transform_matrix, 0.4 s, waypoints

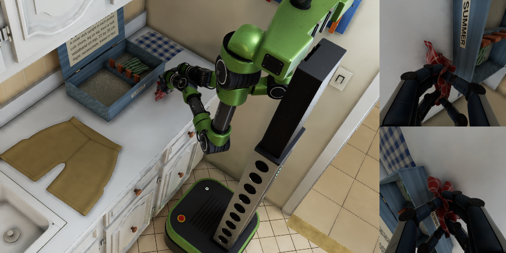R 506 -104 108, 49 -7 -87, -85 18 -50, 0, tips 0 -7 142, 12 7 144, -12 8 145. L 521 -32 108, 46 -21 -86, 86 -15 50, 0, tips 0 5 142, 12 -7 144, -12 -7 145. Base. Camera -259 1169 1539, 28 -58 -77, -79 -59 15
right matrix: -0.188 -0.850 0.492 0.506 -0.982 0.176 -0.071 -0.104 -0.026 -0.496 -0.868 0.108; gripper: 0.000; thumb: 0.000 -0.007 0.142; index: 0.012 0.007 0.144; middle: -0.012 0.008 0.145
left matrix: 0.231 0.856 0.463 0.521 0.967 -0.148 -0.207 -0.032 -0.109 0.496 -0.862 0.108; gripper: 0.000; thumb: 0.000 0.005 0.142; index: 0.012 -0.007 0.144; middle: -0.012 -0.007 0.145
base: 0.000 0.000 0.000

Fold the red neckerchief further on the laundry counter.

right matrix: -0.188 -0.850 0.492 0.482 -0.982 0.176 -0.071 -0.093 -0.027 -0.496 -0.868 0.090; thumb: 0.000 0.008 0.134; index: 0.012 -0.005 0.139; middle: -0.012 -0.005 0.139
left matrix: 0.231 0.855 0.464 0.496 0.967 -0.148 -0.208 -0.021 -0.109 0.496 -0.861 0.089; gripper: 0.001; thumb: 0.000 -0.009 0.134; index: 0.012 0.004 0.139; middle: -0.012 0.005 0.139
